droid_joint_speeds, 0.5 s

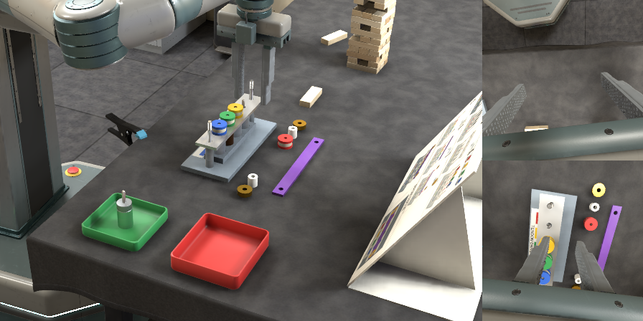R joints 94 40 -85 105 -86 96 -18, 591 -193 114, 1 0 -100, 100 -9 1, 45. L joints 97 38 -79 128 -77 98 -89, 455 147 151, 0 0 -100, 0 100 0, 128. Torso joints 533. Camera 1017 -1491 843, -27 79 -54, 94 34 2

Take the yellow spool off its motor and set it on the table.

[-0.01, 0.06, 0.01, 0.12, 0.00, -0.01, 0.06, 0.65, 0.00, 0.00, 0.00, 0.00, 0.00, 0.00, 0.00, 0.00, 0.000]
